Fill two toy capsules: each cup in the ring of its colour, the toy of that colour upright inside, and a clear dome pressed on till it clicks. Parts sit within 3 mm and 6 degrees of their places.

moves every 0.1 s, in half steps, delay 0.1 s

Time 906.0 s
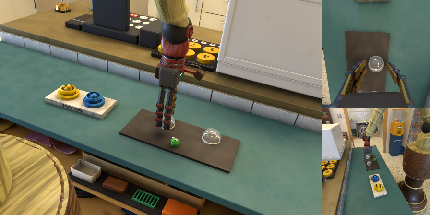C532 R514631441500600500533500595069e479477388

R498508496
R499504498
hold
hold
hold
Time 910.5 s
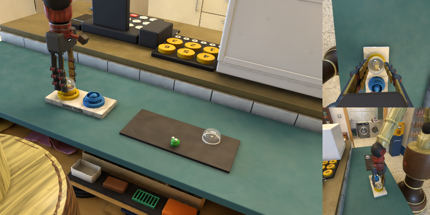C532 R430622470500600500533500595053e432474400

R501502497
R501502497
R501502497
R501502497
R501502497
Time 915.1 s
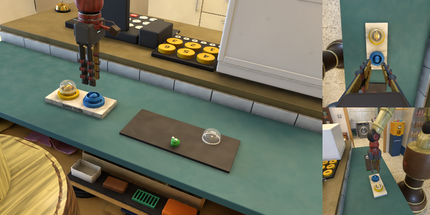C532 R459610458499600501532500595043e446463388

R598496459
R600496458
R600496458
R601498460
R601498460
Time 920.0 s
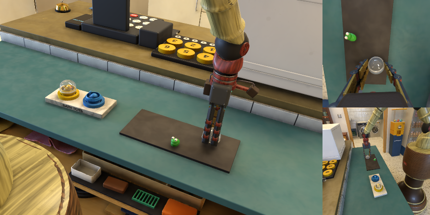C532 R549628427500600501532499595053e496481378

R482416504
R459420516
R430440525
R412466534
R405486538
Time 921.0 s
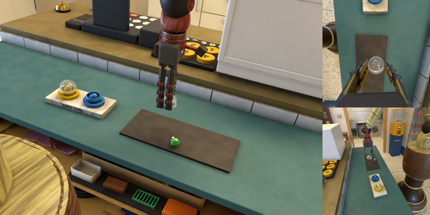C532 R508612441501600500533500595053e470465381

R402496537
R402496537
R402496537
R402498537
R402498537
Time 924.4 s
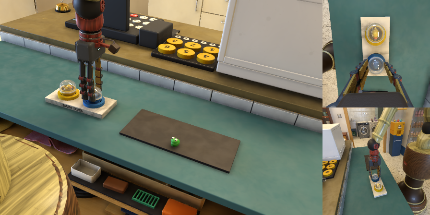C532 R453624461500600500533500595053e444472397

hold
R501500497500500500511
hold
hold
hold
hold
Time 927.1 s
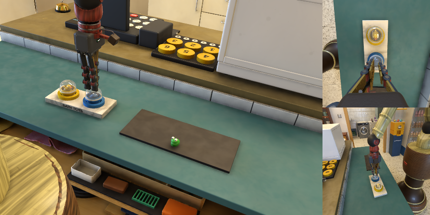C532 R453617461500600501533499595013e444469394

R500524491
hold
hold
R499506489
R500486487498500501540
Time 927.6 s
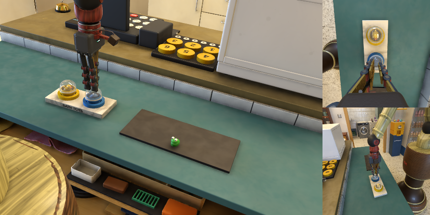C532 R453617461500600501532499595014e444469393

R498456483498500501540
R498424479500500500540
R496416473502500499540
R495426471500500500540
R498442477498500501540
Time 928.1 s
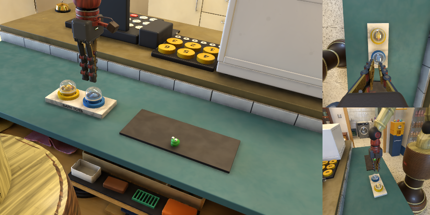C532 R453603456500600501532499595017e442458382

R497456481498500501540
R498470483498500501540
R497476486500500500540
R499482489500500500540
R500486491500500500535
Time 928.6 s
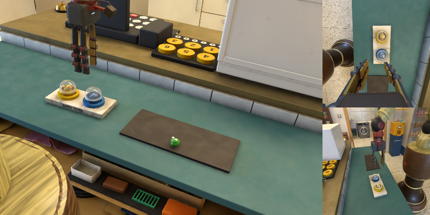C532 R452595453500600501532499595055e441453376

hold
hold
hold
hold
R501496497
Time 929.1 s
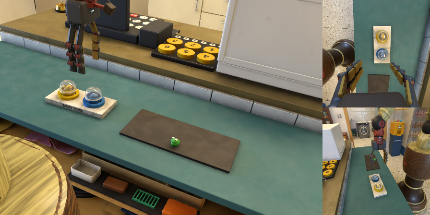C532 R452593452500600501532499595090e441453375

hold
hold
hold
hold
hold
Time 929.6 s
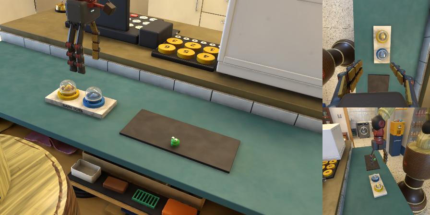C532 R452593452500600501532499595090e441452375

hold
hold
hold
hold
hold
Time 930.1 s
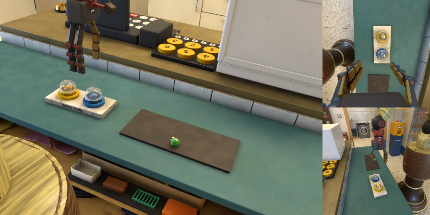C532 R452593452500600501532499595090e441452375

done
